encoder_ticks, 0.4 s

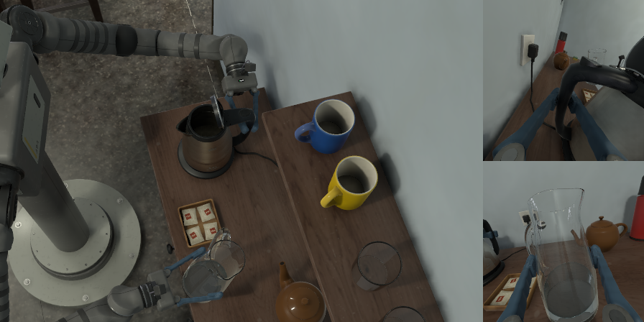R joints -13 64 -14 117 -51 -11 -67, 553 -335 127, 92 36 -15, 37 -93 -1, 115. L joints 40 23 -22 66 -99 84 -92, 667 95 147, 22 -95 -21, -96 -25 14, 12. Camera 550 -735 1903, 5 38 -92, 100 -1 5
1904,2779,1883,3374,1473,1925,1282,115,2503,2308,1794,2804,925,2999,1006,12

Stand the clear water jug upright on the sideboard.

1864,2792,1977,3433,1447,2114,1290,102,2503,2308,1795,2803,928,3001,1007,0
